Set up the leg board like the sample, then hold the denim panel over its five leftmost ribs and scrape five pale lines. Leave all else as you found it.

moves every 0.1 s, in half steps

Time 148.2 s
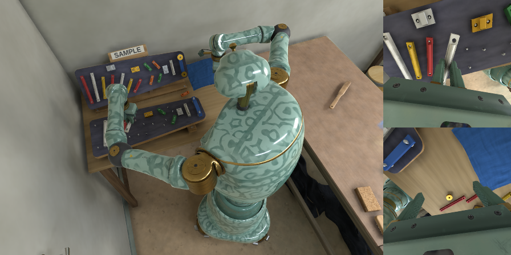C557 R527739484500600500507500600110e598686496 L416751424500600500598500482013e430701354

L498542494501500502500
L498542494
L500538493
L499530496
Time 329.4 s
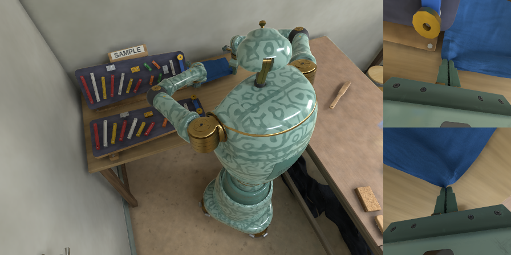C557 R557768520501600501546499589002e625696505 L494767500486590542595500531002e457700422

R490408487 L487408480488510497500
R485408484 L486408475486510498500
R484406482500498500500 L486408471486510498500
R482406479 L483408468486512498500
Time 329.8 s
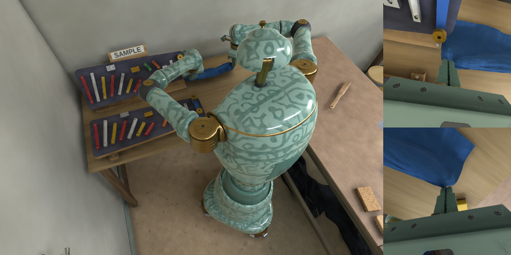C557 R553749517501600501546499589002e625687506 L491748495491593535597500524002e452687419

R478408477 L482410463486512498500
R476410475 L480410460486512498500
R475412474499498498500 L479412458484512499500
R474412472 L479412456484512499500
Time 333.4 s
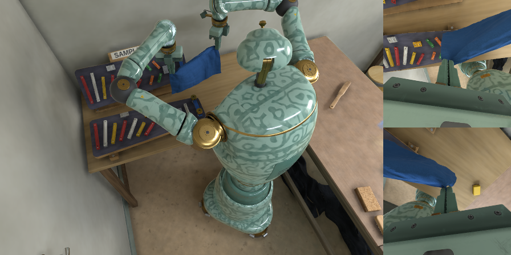C557 R526699492500600499543500590002e598653502 L473699456500600501600500494002e440655392

hold
hold
hold
hold
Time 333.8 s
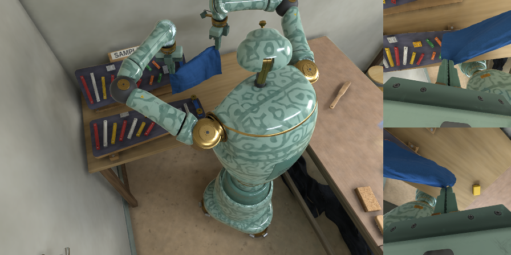C557 R526699492500600499543500590002e598653502 L473699456500600501600500494002e440655392

hold
hold
hold
hold
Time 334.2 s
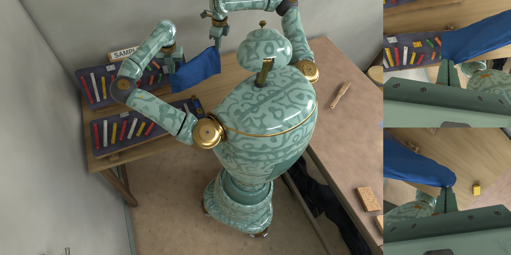C557 R526699492500600499543500590002e598653502 L473699456500600501600500494002e440655392

B502504503
B505516509
B510531518
B514543525
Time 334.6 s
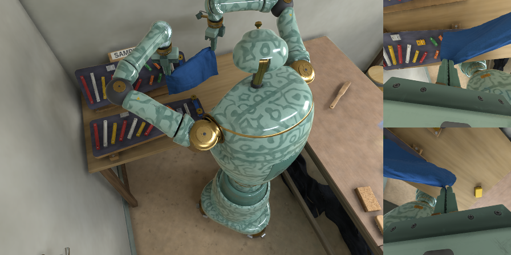C557 R518699490499600499541501591002e588653501 L466699452500600500600500497002e433655387

B517551530
B518553531
B516549529
B513540524
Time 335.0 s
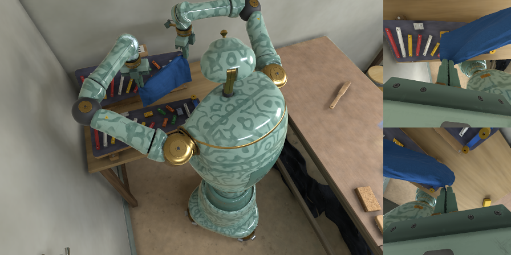C557 R485699478500600500532500595002e555653495 L436699435501600501600499506002e411655368

B509528517
B505513508
hold
hold
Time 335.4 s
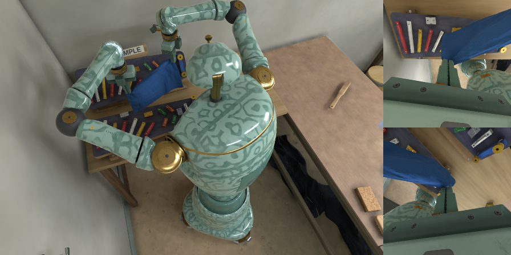C557 R474699473500600500529500596002e544653493 L427699429501600501600499509002e404655361

hold
hold
hold
hold
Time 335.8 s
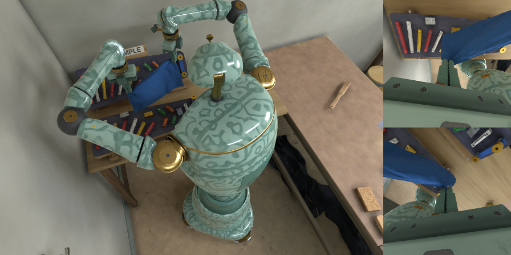C557 R475699473500600500529500596002e544653493 L427699429500600501600500509002e404655361

hold
R499500498500500500500 L497500500501500502500
R485500496499502506500 L482500503504502505500
R472502496500506513500 L462502509506506511500
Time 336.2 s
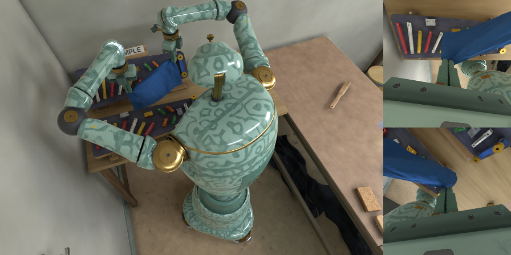C557 R474699473499600499530501595002e544653493 L426699430499600502600501509002e404656361

R454506495500510520500 L435504516509512518500
R434508492499514526500 L415504523514516525500
R421508491497516530500 L400504527517518530500
R417508489497516532500 L394506529518518531500
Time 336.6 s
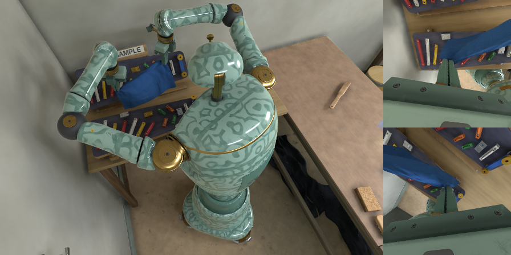C557 R461701472482598499538508592002e539658494 L409701435484598512599516499002e401661360

R419508488498516534500 L396504531518518531500
R420506490498516534500 L396502531518518531500
R418504491498516534500 L396502531518518531500
R417506489496516535500 L397504529518518531500
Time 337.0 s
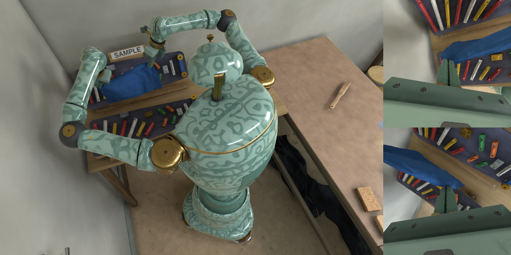C557 R444703470460592501546519587002e533664493 L387702442467591527592537490002e398671358

R422510489498516534500 L400508527518516531500
R429516488498514531500 L408512524517516530500
R446528488496510525500 L429524515512514523500
R463540488495506516500 L449538506508508517500
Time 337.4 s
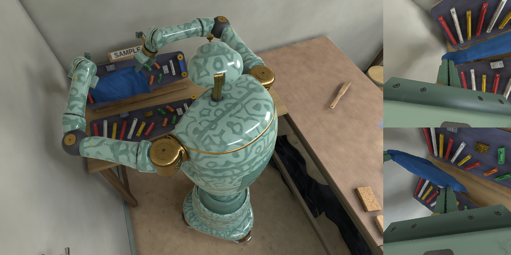C557 R429707467442582505549530582002e528671492 L369705447455580540583554485002e397681355

R483554488494504509500 L476552495
R500562483494502502500 L495560484500502503500
R510562473492498499500 L506562471494500499500
R514560462492498496500 L510558460492500496500
